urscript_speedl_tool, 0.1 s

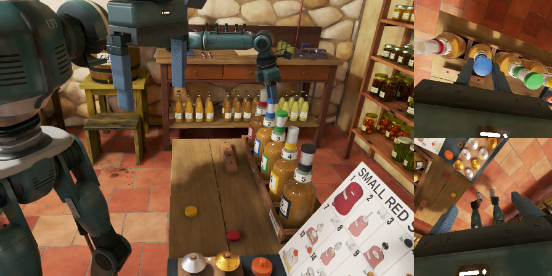R -73 146 445, 0 100 0, -51 0 -86, 110. L 247 376 1074, 27 96 5, 17 0 -99, 37. Base. Camera 655, 1 45 89, 100 -3 0

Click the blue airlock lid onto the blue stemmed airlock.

speedl(in_tool([0.000, 0.000, 0.000, 0.00, 0.00, 0.00]), a=5) # right
rq_move(0) # right
speedl(in_tool([0.017, 0.009, -0.068, -0.01, 0.09, 0.00]), a=5) # left
rq_move(173) # left
set_base([0.000, 0.000, 0.00])
